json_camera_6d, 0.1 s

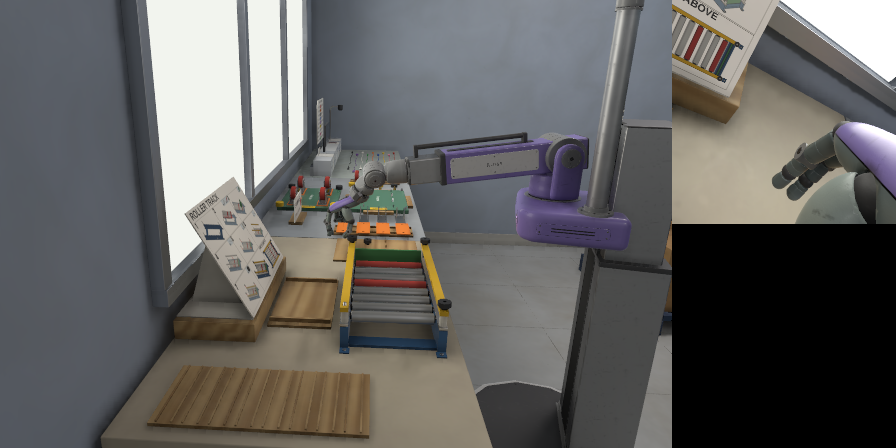R 10 29 1628, -1 96 29, -89 -14 43, 40, tips 23 23 120, 24 78 123, 6 78 123, -9 32 78, -18 32 70. Base. Camera 633, 1 -96 -29
{"arm": {"position": [0.010, 0.029, 1.628], "rotation": [-0.454, 0.256, -0.854, -0.891, -0.137, 0.432], "gripper": 0.040, "thumb": [0.023, 0.023, 0.120], "index": [0.024, 0.078, 0.123], "middle": [0.006, 0.078, 0.123], "ring": [-0.009, 0.032, 0.078], "little": [-0.018, 0.032, 0.070]}, "base": [0.000, 0.000, 0.000]}

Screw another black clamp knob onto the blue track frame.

{"arm": {"position": [0.034, 0.032, 1.626], "rotation": [-0.449, 0.259, -0.855, -0.893, -0.139, 0.427], "gripper": 0.044, "thumb": [0.015, 0.019, 0.120], "index": [0.024, 0.078, 0.123], "middle": [0.006, 0.078, 0.123], "ring": [-0.009, 0.031, 0.078], "little": [-0.018, 0.032, 0.070]}, "base": [0.000, 0.000, 0.000]}
